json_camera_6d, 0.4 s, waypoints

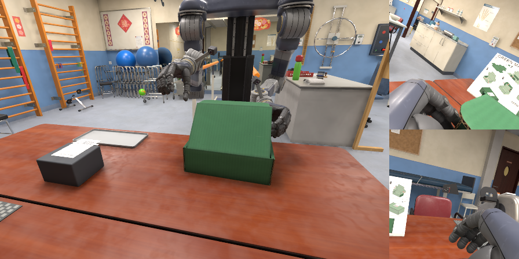R -50 -111 564, 5 94 -35, -63 -24 -73, 49, tips 15 15 125, 21 79 125, 4 79 125, -12 79 121, -27 82 109. L 230 -7 569, -55 61 -57, -74 -3 67, 0, tips 15 -40 124, 19 -55 125, 3 -51 125, -12 -45 120, -27 -50 109. Base. Camera 1052, -2 -93 -38
{"right": {"position": [-0.050, -0.111, 0.564], "rotation": [0.771, -0.259, -0.581, -0.634, -0.242, -0.734], "gripper": 0.049, "thumb": [0.015, 0.015, 0.125], "index": [0.021, 0.079, 0.125], "middle": [0.004, 0.079, 0.125], "ring": [-0.012, 0.079, 0.121], "little": [-0.027, 0.082, 0.109]}, "left": {"position": [0.230, -0.007, 0.569], "rotation": [-0.394, -0.789, -0.470, -0.739, -0.032, 0.673], "gripper": 0.000, "thumb": [0.015, -0.040, 0.124], "index": [0.019, -0.055, 0.125], "middle": [0.003, -0.051, 0.125], "ring": [-0.012, -0.045, 0.120], "little": [-0.027, -0.050, 0.109]}, "base": [0.000, 0.000, 0.000]}

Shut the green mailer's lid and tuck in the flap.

{"right": {"position": [-0.007, -0.124, 0.571], "rotation": [0.869, -0.090, -0.487, -0.493, -0.065, -0.868], "gripper": 0.050, "thumb": [0.015, 0.015, 0.125], "index": [0.021, 0.080, 0.125], "middle": [0.004, 0.078, 0.125], "ring": [-0.012, 0.079, 0.121], "little": [-0.027, 0.081, 0.109]}, "left": {"position": [0.229, -0.004, 0.570], "rotation": [-0.399, -0.786, -0.473, -0.735, -0.035, 0.678], "gripper": 0.000, "thumb": [0.008, -0.063, 0.113], "index": [0.020, -0.039, 0.118], "middle": [0.005, -0.043, 0.121], "ring": [-0.012, -0.044, 0.120], "little": [-0.027, -0.050, 0.109]}, "base": [0.000, 0.000, 0.000]}
